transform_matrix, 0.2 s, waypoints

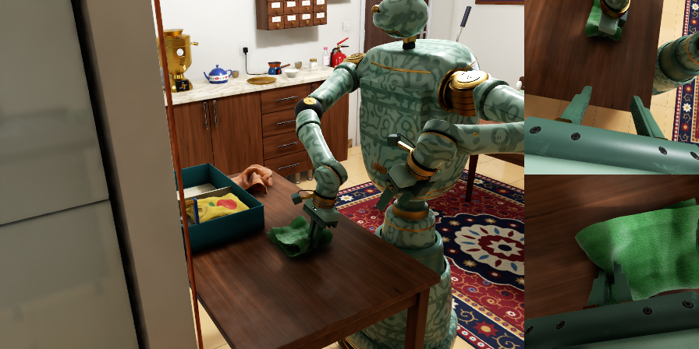R 481 96 821, 22 -11 -97, -2 -99 10, 9. L 415 341 1028, 7 -50 -86, -100 0 -8, 60. Base. Camera 1121 1073 1520, -41 -83 -38, -89 46 -5
right matrix: 0.975 -0.019 0.220 0.481 0.004 -0.994 -0.105 0.096 0.221 0.103 -0.970 0.821; gripper: 0.009
left matrix: -0.044 -0.997 0.066 0.415 -0.864 0.004 -0.503 0.341 0.501 -0.079 -0.862 1.028; gripper: 0.060
base: 0.000 0.000 0.000

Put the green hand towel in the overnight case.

right matrix: 0.976 -0.029 0.218 0.481 0.004 -0.989 -0.151 0.087 0.220 0.148 -0.964 0.854; gripper: 0.006
left matrix: -0.043 -0.997 0.066 0.415 -0.864 0.004 -0.503 0.341 0.501 -0.079 -0.862 1.028
